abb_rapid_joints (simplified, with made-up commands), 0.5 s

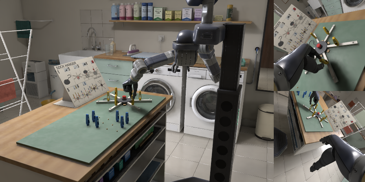R joints 106 43 -50 111 86 -116 -53, 270 -402 172, 0 0 -100, 71 71 0, 96, tips 15 -12 123, 21 106 124, 4 106 125, -13 107 122, -28 104 102. L joints -70 83 107 114 -38 -72 -88, 445 75 94, 0 0 -100, -86 52 0, 8, tips 15 -30 124, 16 -60 125, 7 -45 64, -10 -43 56, -22 -41 52. Torso joints 614. Base. Camera -252 1441 603, 42 -86 -30, -90 -43 -1
T_ROB_R: MoveAbsJ [106.3,43.2,-49.7,111.3,85.9,-115.6,-52.7], v10, fine, tool0;
T_ROB_R: g_MoveTo 96.0;
T_ROB_R: Set_thumb [14.9,-12.0,123.1];
T_ROB_R: Set_index [21.1,105.7,124.2];
T_ROB_R: Set_middle [4.0,106.3,125.3];
T_ROB_R: Set_ring [-12.5,106.7,121.6];
T_ROB_R: Set_little [-28.1,104.4,102.2];
T_ROB_L: MoveAbsJ [-70.2,83.1,107.5,113.7,-38.0,-71.8,-87.9], v10, fine, tool0;
T_ROB_L: g_MoveTo 7.6;
T_ROB_L: Set_thumb [15.3,-29.7,124.3];
T_ROB_L: Set_index [15.6,-59.5,125.2];
T_ROB_L: Set_middle [6.6,-45.2,64.1];
T_ROB_L: Set_ring [-9.8,-42.8,56.5];
T_ROB_L: Set_little [-21.9,-41.4,51.6];
Set_torso [613.9];
Set_base [0.0,0.0,0.0];

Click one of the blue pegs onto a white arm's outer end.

T_ROB_R: MoveAbsJ [106.2,43.4,-49.5,111.3,86.2,-115.7,-52.4], v10, fine, tool0;
T_ROB_L: MoveAbsJ [-39.2,86.7,97.7,107.9,-54.9,-106.8,-125.9], v300, fine, tool0;
T_ROB_L: g_MoveTo 13.2;
T_ROB_L: Set_thumb [15.3,-26.7,124.3];
T_ROB_L: Set_index [14.8,-67.1,124.6];
T_ROB_L: Set_middle [6.7,-43.5,72.9];
T_ROB_L: Set_ring [-9.7,-41.0,63.2];
T_ROB_L: Set_little [-21.6,-39.8,57.5];
Set_torso [612.3];
Set_base [0.0,-0.2,0.0];
